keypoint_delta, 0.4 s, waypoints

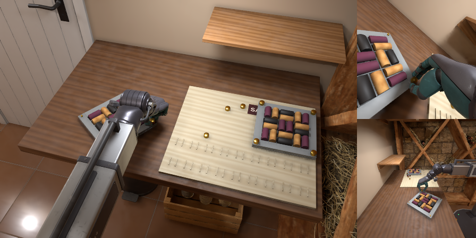R -95 833 721, -1 100 0, 36 0 93, 19, tips 15 31 121, 23 65 123, 6 65 122, -8 29 65, -17 31 57. Base. Camera 1725, 0 75 66, 100 0 0

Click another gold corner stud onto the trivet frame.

R500484487493500482507500517t500490501i501509500m500509500r499502508l500502511 B500500500
